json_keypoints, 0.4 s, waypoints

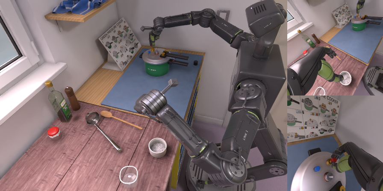R 651 -341 200, 4 1 -100, 55 -83 1, 11, tips 14 33 124, 24 59 125, 6 60 125, -10 43 56, -22 42 51. L 400 352 283, -17 -29 -94, -87 50 0, 74, tips 15 -2 124, 23 -91 125, 6 -91 125, -10 -40 66, -21 -39 59. Base. Camera 194 870 877, 32 -67 -67, -93 -36 -7
{"right": {"points": [646.5, -342.5, 320.0, 642.5, -328.0, 200.0, 659.8, -354.1, 200.3], "thumb": [14.3, 33.1, 124.1], "index": [23.7, 58.9, 125.0], "middle": [6.1, 59.9, 125.0], "ring": [-9.8, 42.7, 55.7], "little": [-22.0, 42.0, 51.0]}, "left": {"points": [420.2, 387.1, 396.4, 359.2, 375.4, 283.5, 441.0, 328.8, 283.4], "thumb": [14.8, -2.0, 124.5], "index": [23.4, -91.1, 125.2], "middle": [5.8, -91.0, 125.5], "ring": [-9.6, -40.3, 65.8], "little": [-21.5, -39.3, 59.3]}, "base": [0.0, 0.0, 0.000]}

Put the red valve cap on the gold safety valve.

{"right": {"points": [648.3, -342.8, 315.1, 646.4, -332.2, 195.1, 657.6, -349.5, 195.2], "thumb": [14.8, 45.1, 120.3], "index": [22.6, 53.0, 123.1], "middle": [5.5, 54.3, 122.8], "ring": [-9.9, 42.8, 55.4], "little": [-21.3, 41.2, 51.8]}, "left": {"points": [420.4, 387.3, 396.3, 359.2, 375.7, 283.4, 441.4, 328.9, 283.3], "thumb": [14.8, -2.0, 123.6], "index": [23.3, -91.0, 125.6], "middle": [5.8, -90.9, 125.4], "ring": [-9.7, -40.2, 66.1], "little": [-20.8, -38.8, 59.3]}, "base": [-0.1, -0.2, 0.000]}
